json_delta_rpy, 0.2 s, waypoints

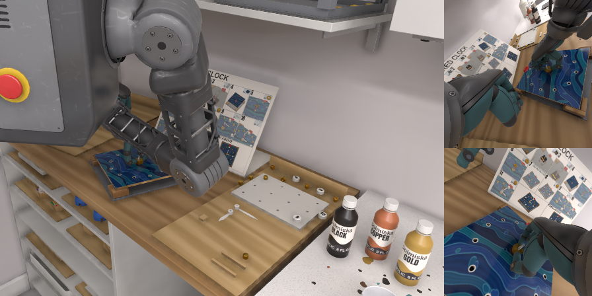R 463 -98 932, 1 1 -100, 70 -71 0, 10, tips 17 29 107, 18 63 107, 6 45 63, -10 42 56. L 601 1 1024, 0 0 -100, 9 100 0, 0, tips 21 -44 80, 17 -48 124, 7 -44 74, -10 -40 66. Base. Camera -574 -341 1522, 89 -1 -45, 2 -100 6

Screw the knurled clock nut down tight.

{"right": {"position": {"x": -0.3, "y": 0.3, "z": 0.0}, "rotation": {"roll": -0.3, "pitch": 0.4, "yaw": -15.4}, "grip": 0.00, "thumb": {"thumb_x": 0.7, "thumb_y": 4.9, "thumb_z": -2.4}, "index": {"index_x": 0.9, "index_y": -5.5, "index_z": -2.3}, "middle": {"middle_x": 0.0, "middle_y": 0.0, "middle_z": -0.1}, "ring": {"ring_x": 0.0, "ring_y": -0.4, "ring_z": 0.7}}, "left": {"position": {"x": 0.9, "y": -0.2, "z": 0.6}, "rotation": {"roll": -0.1, "pitch": -0.1, "yaw": 0.0}, "thumb": {"thumb_x": -0.1, "thumb_y": 0.1, "thumb_z": -0.1}, "index": {"index_x": -0.1, "index_y": 0.2, "index_z": 0.6}, "middle": {"middle_x": 0.0, "middle_y": 0.0, "middle_z": -0.1}, "ring": {"ring_x": -0.3, "ring_y": 0.5, "ring_z": 0.8}}, "base": {"forward": -0.1, "left": 0.0, "turn_left": 0.0}}
